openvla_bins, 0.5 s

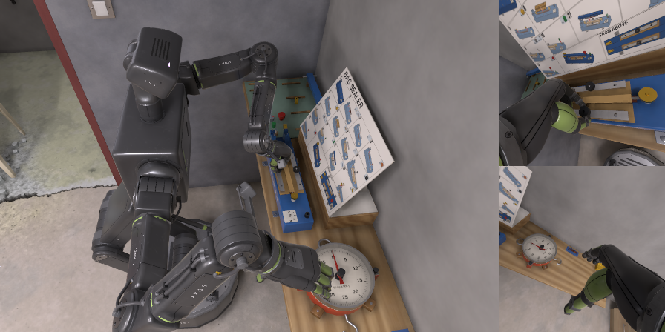R 80 211 684, -3 62 79, 100 -3 5, 96, tips 15 -12 123, 21 106 124, 4 106 125, -13 107 122, -28 104 102. L 106 7 1276, -3 63 78, -79 47 -40, 9, tips 15 -30 124, 15 -63 126, 7 -45 63, -10 -44 56, -22 -42 51. Base. Camera 1095, 3 -62 -79

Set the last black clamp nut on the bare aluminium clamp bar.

128 128 128 128 128 128 255 128 128 128 128 128 128 128 128 128 128 128 128 128 128 128 128 131 133 128 128 128 20 126 143 132 125 114 132 128 128 128 128 128 128 128 128 128 128 128 128
